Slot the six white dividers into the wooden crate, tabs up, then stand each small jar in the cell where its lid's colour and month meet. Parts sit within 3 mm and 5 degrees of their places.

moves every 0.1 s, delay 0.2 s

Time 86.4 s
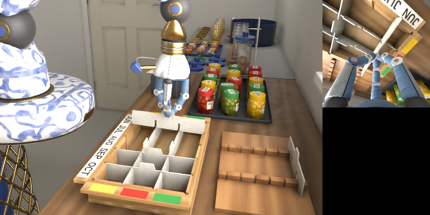C523 R506577436494600498522503598000t500490647i506504646m494504646e454455446

R498503501499500496500t499515492
Rt499515491
Rt499515491
Rt499515491
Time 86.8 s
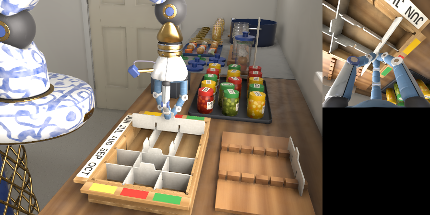C523 R506578436499600497522503598000t500490647i506504646m494504646e453455446

Rt499515491
R500501500t498515492i490489492
R499503500t498515492
R499505500500501499500t498515491
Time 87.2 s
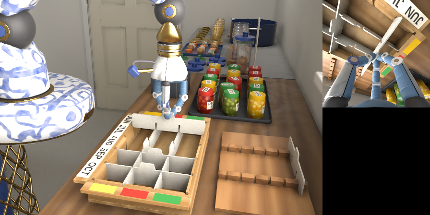C523 R506578436499600497522503598000t500490646i506504646m494504646e453455446

R499506500t498515491
R499506500t498515491i490490492
R500506500t498515491m511489491
R500505500t498515491m512489491
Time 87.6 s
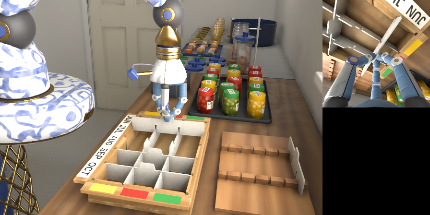C523 R505580436499600497523503597000t500490646i506504646m494504646e453455446

R500505500t498515492
R499506500t498515492
R499507499t498515492i491490493m511489492
R499506499t498516492m512489491
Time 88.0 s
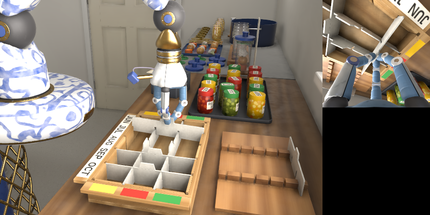C523 R506582436500600497523503597000t500490646i506504646m494504646e455456446

R499506500t498516491
R499506500t498516491
R499506500t498515491m511489491
R499506500t498515492
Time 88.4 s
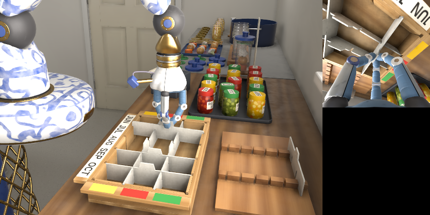C523 R505585436499600497523503597000t500490646i506504646m494504646e456457446

R500506500t498515491
R500504500t498515492
R500502500t498515492
Rt498515491
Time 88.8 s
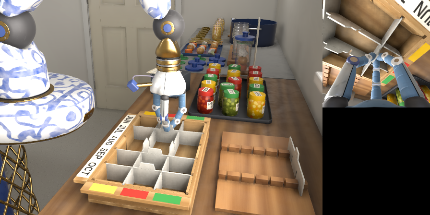C523 R505587436499600497523503597000t500490646i506504646m494504646e458458445

Rt498516491
Rt498516491m511488491
Rt499508496i495495497m506494496
Rt500499500i499500500m501500500
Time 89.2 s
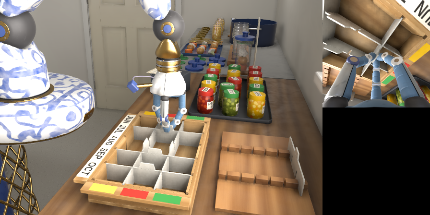C523 R505588436499600497523503597000t500490646i506504646m494504646e458459445

Ri501500500m499500500
Rt500499500i502500500m499500500
Rt500499499i502501499m498501499
Rt500498500i503501500m497501500
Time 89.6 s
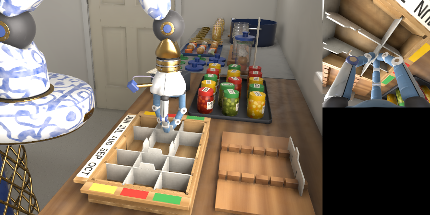C523 R505587436499600497523503597003t500488647i507505646m493505647e458459445

Rt500494500i507503500m493504500
Rm493503500
Rt500497500
Rm498501501
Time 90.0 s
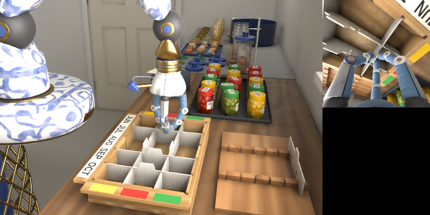C523 R505588436499600497523503597013t500484647i511507646m488507646e458459445

R500494500t500501500
R500484500
R502478499500501500500
R505479498500505499500
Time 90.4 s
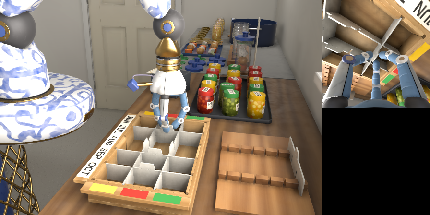C523 R505586436499600497523503597018t500483647i514508646m485509647e458458445

R511483495500509499500
R517487492500512499500
R522491490500514498500
R527494488500517498500
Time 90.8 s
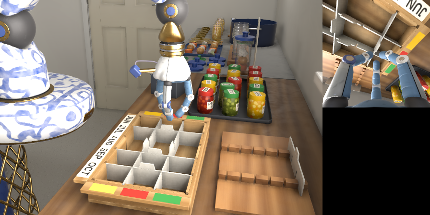C523 R509577435501600497532502595018t500483647i514508646m485509647e453455446

R529496487500518498500
R530498486500518497500
R530499487500518496500
R530500487500518497500
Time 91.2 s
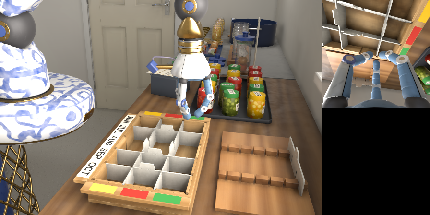C523 R521575429503600497555501583018t500483647i514508646m485509647e458458445

R530500487501518497500
R530500486501518496500
R530500486500518496500
R530500486501517497500
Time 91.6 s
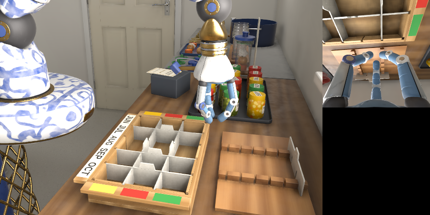C523 R534575423506600497576498565018t500483647i514508646m485509647e465464444

R530500487501517496500e517519500
R530500486501518496500
R530499487501518496500
R530500486502518496500
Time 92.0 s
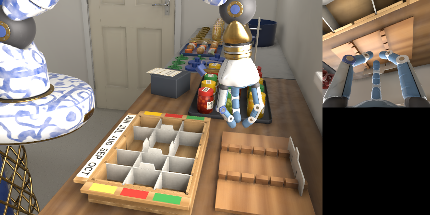C523 R547575417509599496591493542018t500483647i514508646m485509647e473472444

R530500486502518496500
R530500486502518496500
R530501487502518496500
R530502485502518496500
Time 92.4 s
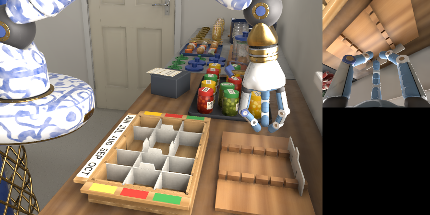C523 R561575411513599495598488515018t500483647i514508646m485509647e480483441

R529503487502516496500
R525505489502514496500
R518507492502511497500
R510509496501507498500
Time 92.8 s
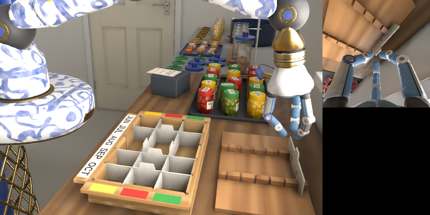C523 R573576405516599494598484489018t500483647i514508646m485509647e487498437

R504508498500504498500
hold
R500500500
R500500500500500500500
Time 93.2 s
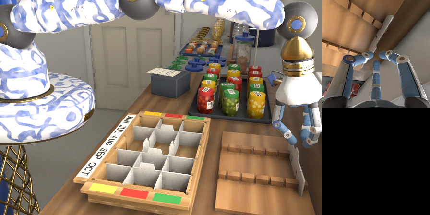C523 R577579403518598494596481479018t500483647i514508646m485509647e489508433

R500500500
hold
hold
R500507500
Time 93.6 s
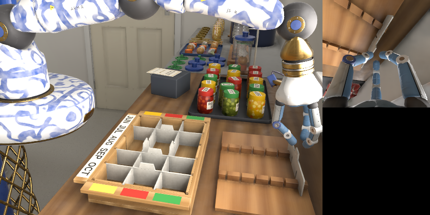C523 R577579403518598494596481479018t500483647i514508646m485509647e489508434

R500515499
R500518499
R500515500
R500509501
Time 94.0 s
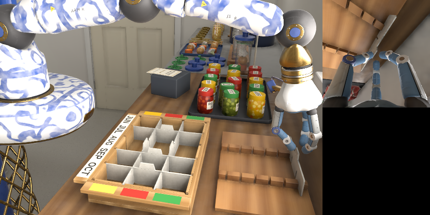C523 R577584403518598494596481479018t500483647i514508646m485509647e490509433

R500503500
hold
hold
Rt500503500i498499501m503498500
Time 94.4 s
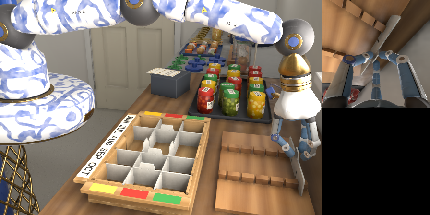C523 R577587403518598494596481479018t500483647i514508646m485509647e490511433

Rt500505500i497498501m505497500
Rt500505500i496498500m505497500
Rt500505500i495497500m505497500
Rt500505500i495497500m505497500
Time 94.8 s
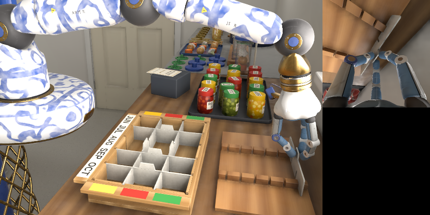C523 R577587403518598494596481479012t500487647i513507647m488507647e490511433

Rt500500499i495497499m506496499
Rt500500499i494496499m506496499
Rt500506498i495497497m506496497
Rt500512495i490494493m510493492
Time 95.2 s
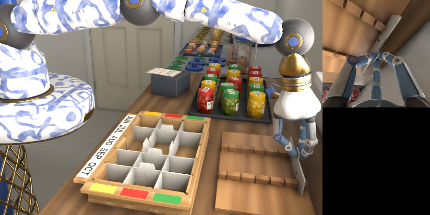C523 R577587403518598494596481479004t500488647i508505647m493505648e490511433

Rt500516493i485491489m516490488
R500499500t500515492i484490489m516490488
R500493500
R500485500
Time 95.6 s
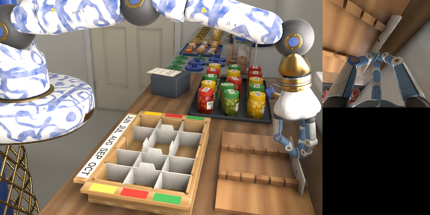C523 R577587403518598494596481479000t500491647i506505646m495505647e490511433

R499474500
R498466500500502500500
R494467501501507500500
R489472503502513500500
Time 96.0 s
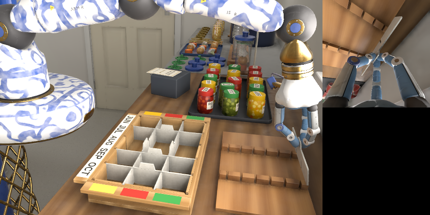C523 R577579403518598494596481479000t500491647i506505646m495505647e489508433

R483478504502515499500
R477483505501515499500
R472488506501517500500
R469492507502518501500
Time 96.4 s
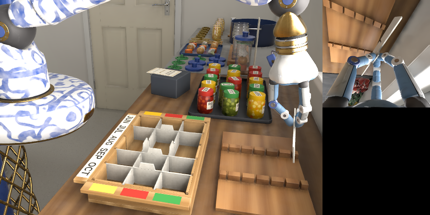C523 R571568404518598493590480461000t500491647i506505646m495505647e486495437

R467496507503518501500e483470520
R466499507503518500500
R466500507502518501500
R466500507502518501500
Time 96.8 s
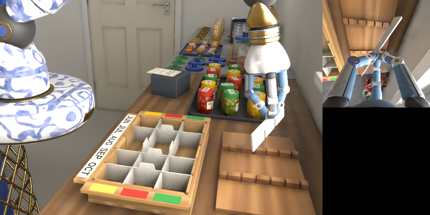C523 R558565407517598491576482438000t500491647i506505646m495505647e478479445

R466500507502518501500
R466500507502518501500
R467499507503518502500
R467500507503518502500
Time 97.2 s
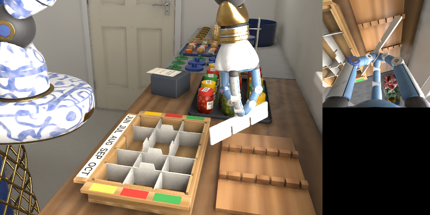C523 R542565411514598490556484419000t500491647i506505646m495505647e470468452

R467500507503518502500
R466500507503518502500
R466500507503518501500
R467500507503517502500
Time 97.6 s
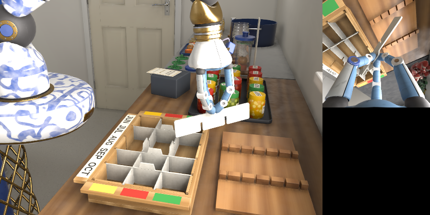C523 R528565414510599491532488406000t500491647i506505646m495505647e463462456

R467501507503517502500
R468502506502518502500
R469505506503517502500
R472508506503516502500
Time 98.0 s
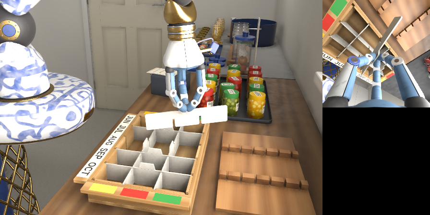C523 R513565417507600493505493400000t500491647i506505646m495505647e454456459

R479511504502513502500
R486513503502510502500
R493515501502508501500
R497515500501506501500
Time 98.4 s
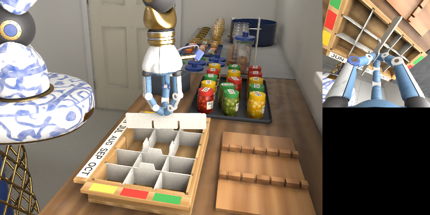C523 R502569420503600495483496401000t500491647i506505646m495505647e450453460

R499509500
hold
hold
R500500500
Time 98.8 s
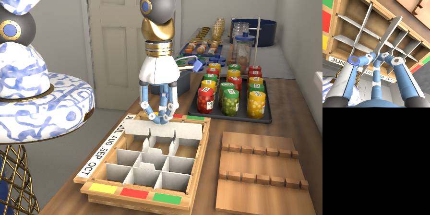C523 R501574420502600497476497403000t500491647i506505646m495505647e453455460

R500502500
R499503500499500500500
R499504500
R499504500500500499500
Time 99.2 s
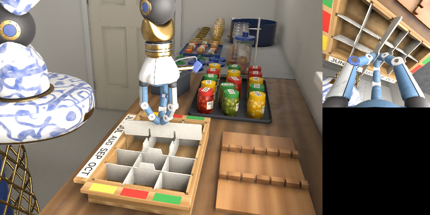C523 R501575420502600496476497403000t500491647i506505646m495505647e454456460

R499504500e501502502
R499503500
R499502501
R499502500500500501500
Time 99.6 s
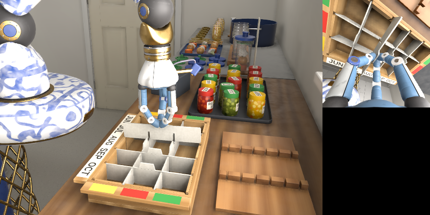C523 R500577420503600496476497403000t500491647i506505646m495504647e454456460

R500503500500500503500
R502504500501500504500
R501503500501500503500
hold
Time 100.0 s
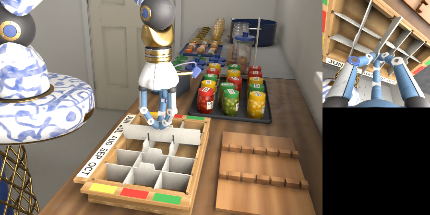C523 R500578420500600496476496403000t500491647i506505646m495504646e456458461

hold
hold
R500501500
R501503500
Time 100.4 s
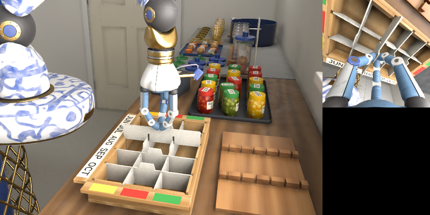C523 R500578420498600497477497403000t500491647i506505646m495504646e458459461

R501505500
R500506500
R500506500
R500506500
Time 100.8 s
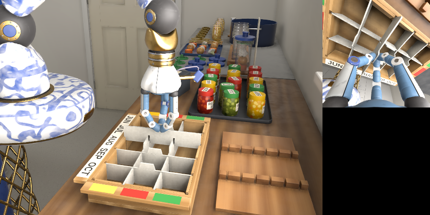C523 R501580420498600497476497403000t500491647i506505646m495504646e459459461

R500506500
R500506500
R500506500
R500506500500500501500
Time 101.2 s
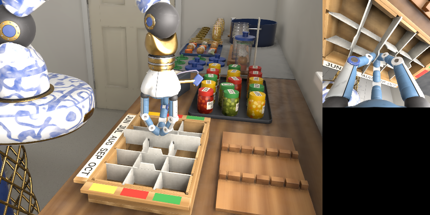C523 R501582420498600497476497403000t500491647i506505646m495504646e460460461

R500506500
R500506500
R499506500
R499506500
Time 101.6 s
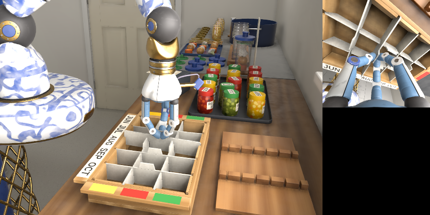C523 R501584420497600497476497403000t500491647i506505646m495504646e462462461

R499507500
R500506500
R500504500
hold
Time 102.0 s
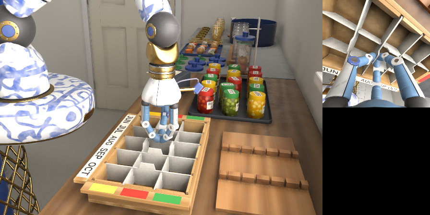C523 R501587420497600497476497403000t500491647i506505646m495504646e463463460

hold
R500500500
hold
hold
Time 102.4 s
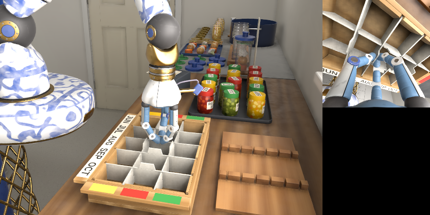C523 R501587420498600497477497403000t500491647i506505646m495504646e464463460

hold
Rt500509496i491494494m510494494
Rt500501499i498499499m502499499
Rt500499500i501500500m499500500
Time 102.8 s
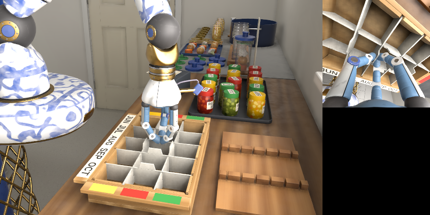C523 R501587420498600497476497403000t500491647i506505646m495504646e464463460

Rt500499500i502500500m498500500
Rt500499500i502501500m498501500
Rt500498500i502501500
Rt500493499i507503499m492504499
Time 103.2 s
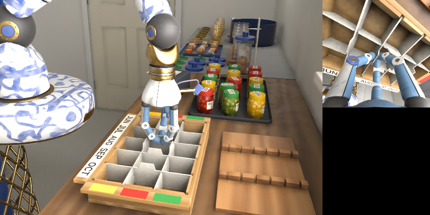C523 R501587420498600497476497403004t500489647i508506647m493506647e464463460

Ri506503500
Rt500497499i505502500m494502500
Ri504501501m495501501
Rt500501500
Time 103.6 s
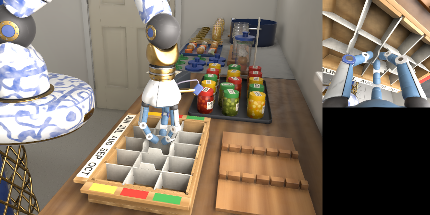C523 R501587420497600497476497403015t500482646i512508646m488508645e464463460

Ri504501502m495501502
hold
Ri504501502
Ri504501501m495500502
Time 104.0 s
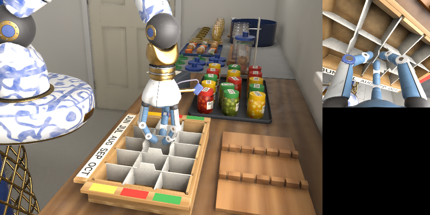C523 R501587420498600497477496403016t500483646i513508646m487508646e464463460

R500497500t500495500i509503501m490503502
R500487500t500489501i516507501m484507502
R501477502500499500500t500485500i521510499m478510500
R505473508500497500500t500485500i515509499m485509499
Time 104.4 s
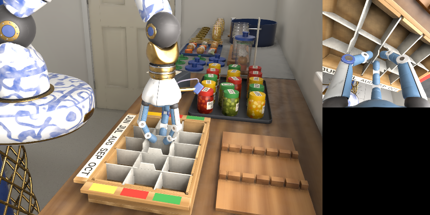C523 R501586420497600497476496403024t500480646i518510647m482510647e463463460

R511476517500495500500i506505500m494505499
R519482528501492500500i500501500m500501499
R524488537501491500500m502500500
R528494543501490500500
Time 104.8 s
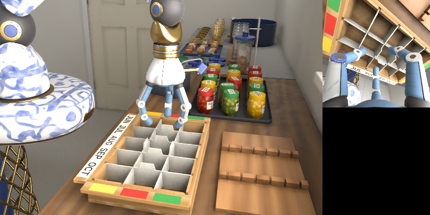C523 R504575425498600497482497402060t500464647i534519647m466519647e457458463

R529498545501490500500i499500500
R529500545501490500500
R529500545501490500500
R529500545501490499500
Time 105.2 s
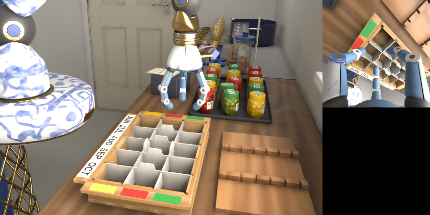C523 R517573444498600498497498400059t500463647i533519646m468519647e457460470

R529500544501490499500
R529500545501490500500
R529500545501490500500e513520517
R529500544501490499500e513522516
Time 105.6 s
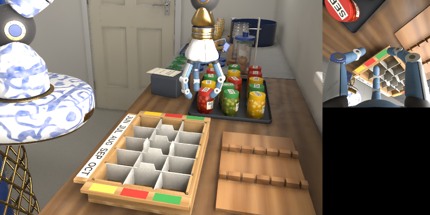C523 R530573464498600498513498401058t500463647i532519646m468519647e462466477

R529500545501490499500e514523513
R530500544502490499500e515526511
R530500544502490499500
R528500543501490499500
